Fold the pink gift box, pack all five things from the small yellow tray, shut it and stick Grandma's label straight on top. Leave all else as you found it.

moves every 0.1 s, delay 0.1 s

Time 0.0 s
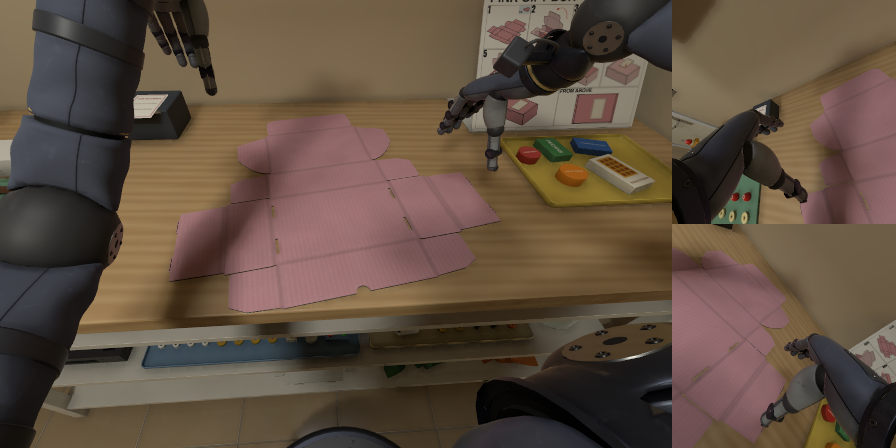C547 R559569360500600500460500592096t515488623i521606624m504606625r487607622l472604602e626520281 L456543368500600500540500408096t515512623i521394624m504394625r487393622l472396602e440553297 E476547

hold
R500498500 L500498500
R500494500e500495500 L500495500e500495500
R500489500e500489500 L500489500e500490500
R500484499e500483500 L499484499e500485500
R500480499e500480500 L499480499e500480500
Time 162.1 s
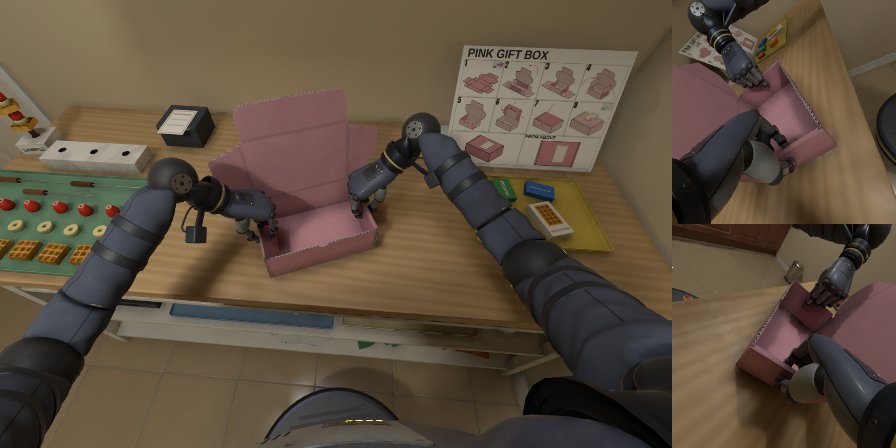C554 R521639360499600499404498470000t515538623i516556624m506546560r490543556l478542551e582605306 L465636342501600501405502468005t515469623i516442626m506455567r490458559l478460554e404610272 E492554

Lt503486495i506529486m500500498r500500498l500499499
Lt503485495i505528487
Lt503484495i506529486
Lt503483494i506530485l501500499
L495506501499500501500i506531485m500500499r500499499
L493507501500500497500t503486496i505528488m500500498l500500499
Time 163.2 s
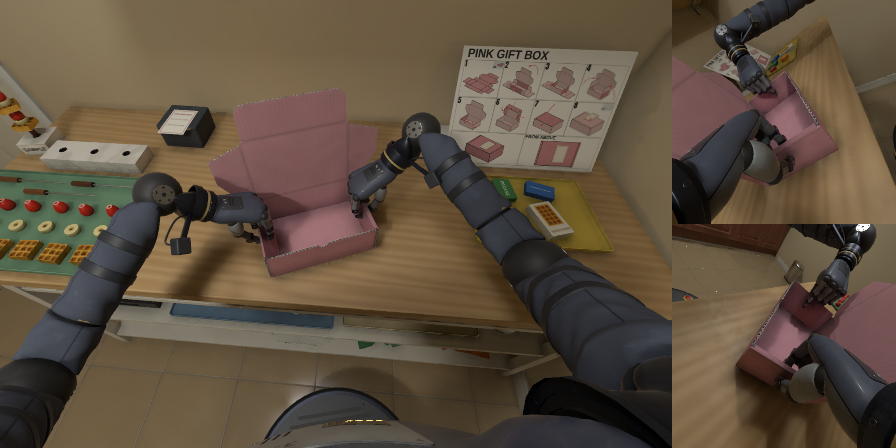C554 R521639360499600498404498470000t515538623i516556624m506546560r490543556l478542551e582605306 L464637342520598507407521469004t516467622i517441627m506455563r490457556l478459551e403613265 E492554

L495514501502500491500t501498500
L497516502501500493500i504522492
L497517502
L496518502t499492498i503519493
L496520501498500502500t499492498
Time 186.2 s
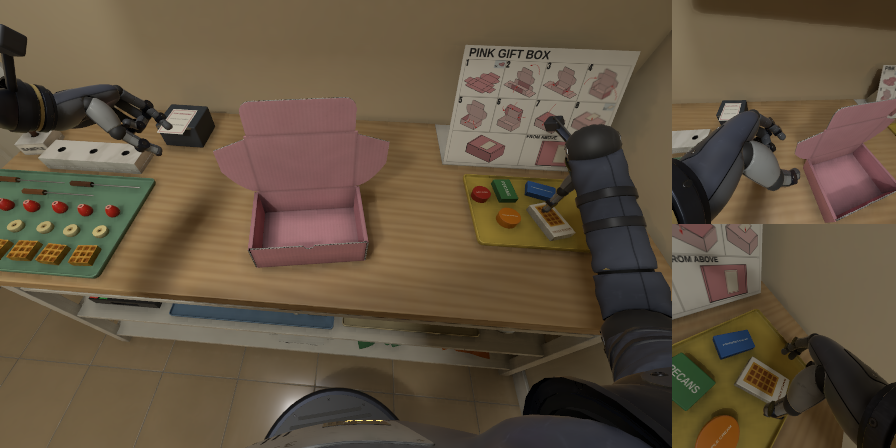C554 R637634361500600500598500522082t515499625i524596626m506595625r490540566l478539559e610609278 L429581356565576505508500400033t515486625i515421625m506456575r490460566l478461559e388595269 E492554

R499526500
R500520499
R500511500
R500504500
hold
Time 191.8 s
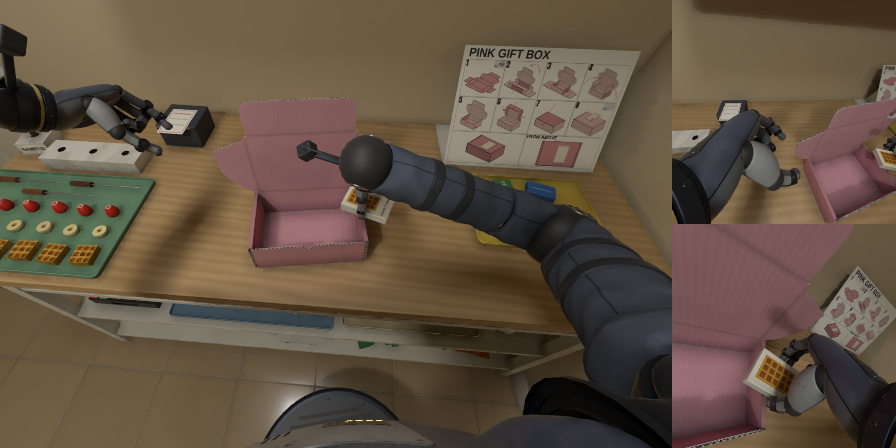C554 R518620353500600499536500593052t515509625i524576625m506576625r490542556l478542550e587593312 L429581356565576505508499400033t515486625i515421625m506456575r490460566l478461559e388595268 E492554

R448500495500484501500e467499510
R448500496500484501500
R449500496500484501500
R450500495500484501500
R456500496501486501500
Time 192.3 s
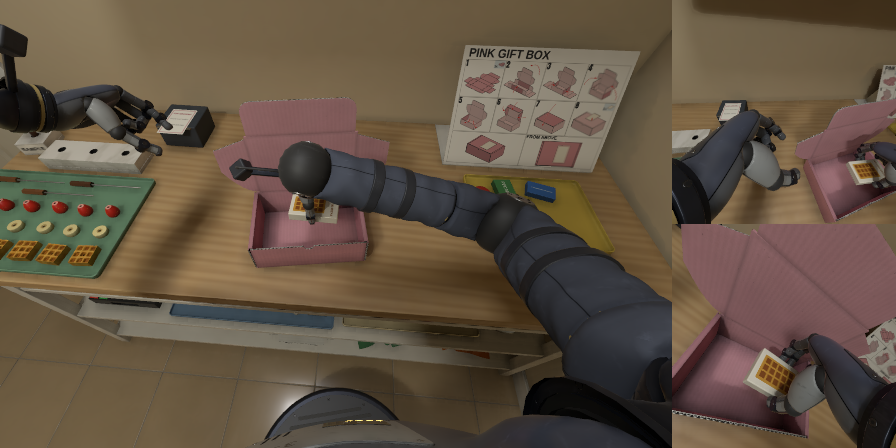C554 R490620350500600499506501600052t515509625i524576625m506576625r490542556l478542550e568593318 L429581356565576505508499400033t515486625i515421625m506456575r490460566l478461559e388596268 E492554

R465499497501489501500e478494504
R480499498500493500500
R493500499
hold
R501500500500500501500
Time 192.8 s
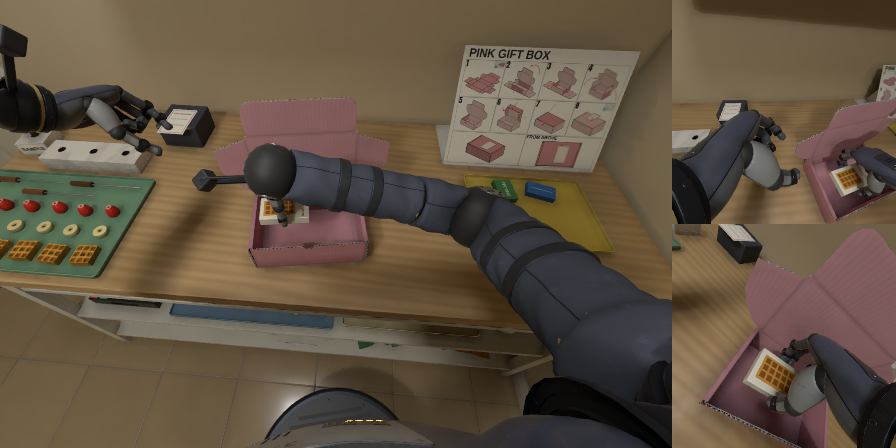C554 R477620349501600499492501600052t515509625i524576625m506576625r490542556l478542550e558591319 L429581356565576505508499400033t515486625i515421625m506456575r490460566l478461559e388596268 E492554

hold
hold
R501511500
R501525500
R500536500
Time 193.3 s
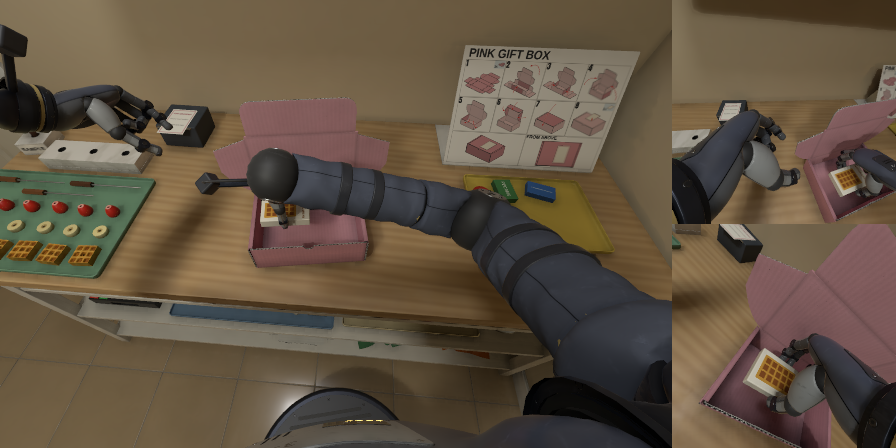C554 R478623349500600499492501600052t515509625i524576625m506576625r490542556l478542550e559592319 L429581356565576505508499400033t515486625i515421625m506456575r490460566l478461559e388596268 E492554

R500540500
R500538500t501519498i499491499m500490497r500501500
R500532499e503510494
R500524499
R501518500
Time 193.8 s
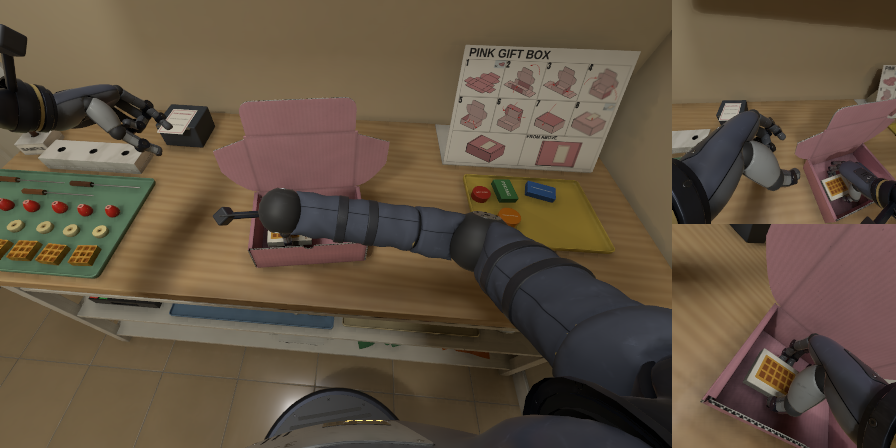C554 R477642349500600499492501600052t515509625i524576625m506576625r490543556l478542550e560599314 L429581356565576505508500400033t515486625i515421625m506456575r490460566l478461559e388595268 E492554

R500511500
hold
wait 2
Rt501511499i499495499m500494498
R501500500t500502500i500499500m500499500
Rt500499500i500501500m500501500
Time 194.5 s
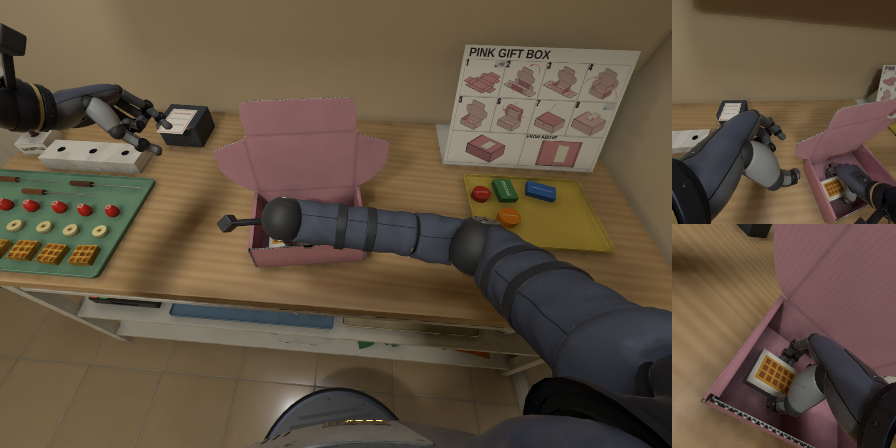C554 R477646349500600499492501600053t515508624i523576625m506576625r490543556l478542550e560601313 L429581356565576505508499400033t515486625i515421625m506456575r490460566l478461559e388595269 E492554

Rt500498500i500503500m500503500
Rt500497500i500504500m500504500
Rt500495500i500509500m500509500r500499501l500499501
Rt500492500i500513500m500513500r500500503l501497503
Rt500496500r500498506l500499504
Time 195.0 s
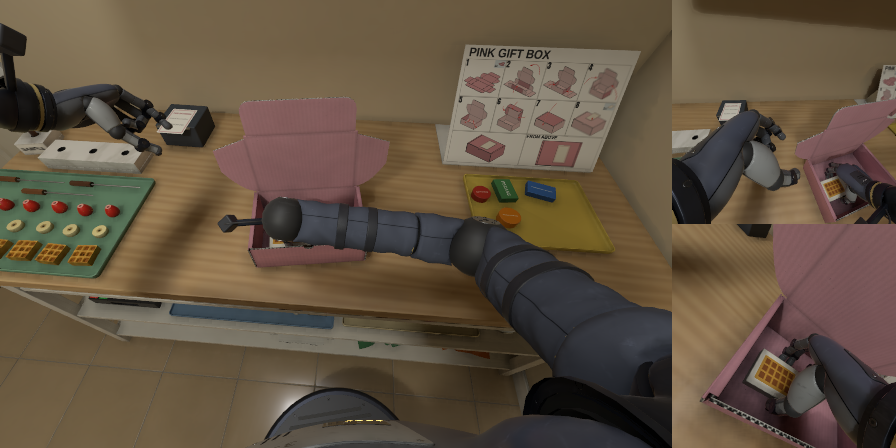C554 R478646349500600499492501600062t515504624i523582626m506582625r490543556l478542551e560601313 L429581356565576505508499400033t515486625i515421625m506456575r490460566l478461559e388595269 E492554

Rt500500499r500499503l501498504
Rt500502500r500497504l501499505
Rr500498504
hold
Rl500500502
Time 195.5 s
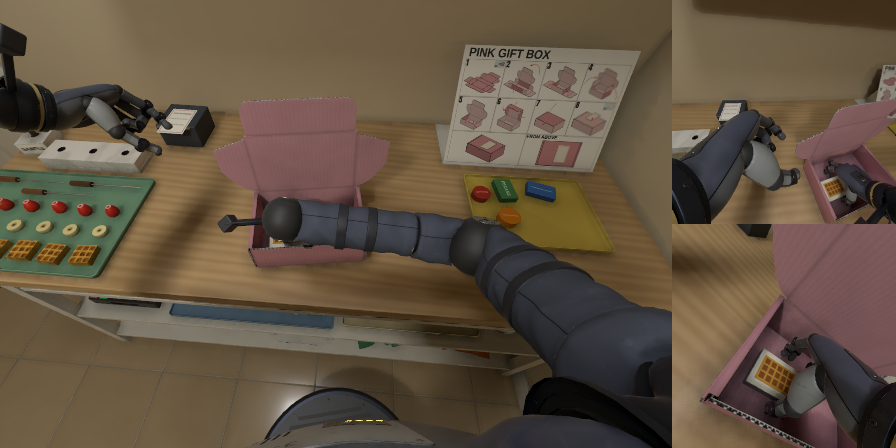C554 R478646349500600499492501600076t515501624i523592626m506592625r490540563l479539557e560601313 L429581356565576505508499400033t515486625i515421625m506456575r490460566l478461559e388595269 E492554

Rr500501501
R500493500r500501501
R500478500
R500462500
R500451500e497480513
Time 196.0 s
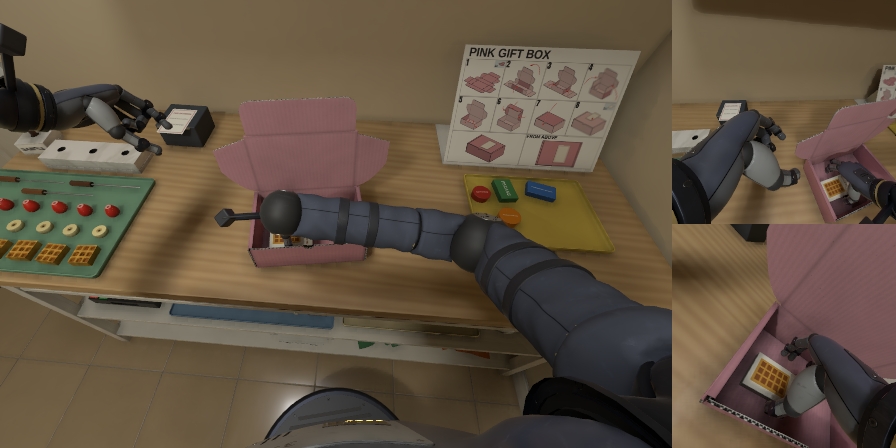C554 R478640349500600499492501600076t515501624i523592626m506592625r490540566l479539559e560600314 L429581356565576505508499400033t515486625i515421625m506456575r490460566l478461559e388595269 E492554

R505451500500501500500
R519459501500505500500
R535473502500509500500
R548487504500511499500
R554497504499513499500e539499495
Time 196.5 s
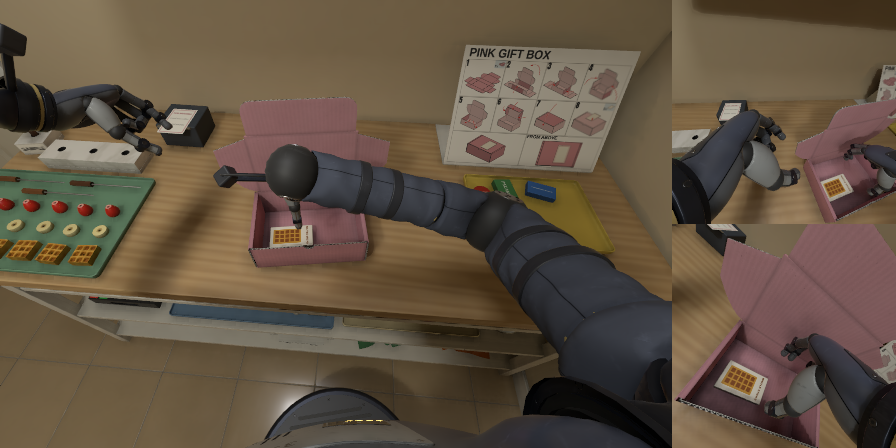C554 R488619350499600500501500600076t515501624i523592625m506592625r490540566l479539559e565592318 L429581356565576505508499400033t515486625i515421625m506456575r490460566l478461559e389595269 E492554

R555500504499513500500
R555500504500513500500
R554500504500513499500
R554500504500514499500
R554501504500514500500e539494485
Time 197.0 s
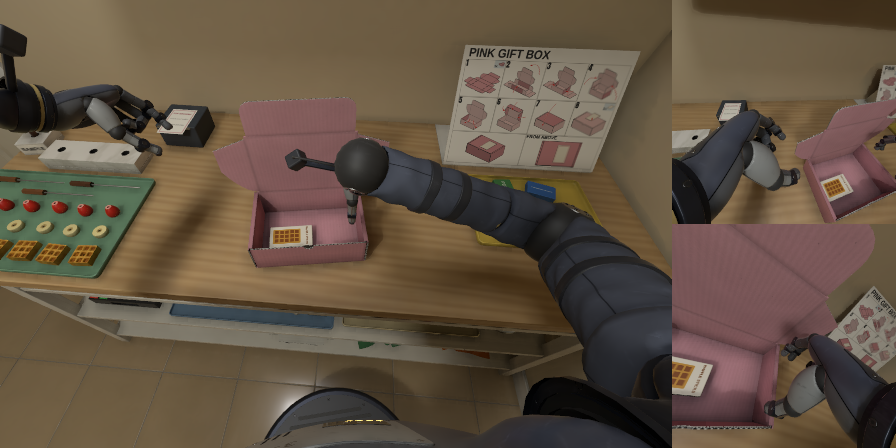C554 R518619352500600500525500597076t515501624i523592625m506592625r490540566l479539559e586593313 L429581356565576505508499400033t515486625i515421625m506456575r490460566l478461559e388596268 E492554

R555501504500513500500
R555500504499513499500
R554500505499514499500
R554501509500516499500
R552503513500517500500e524490484
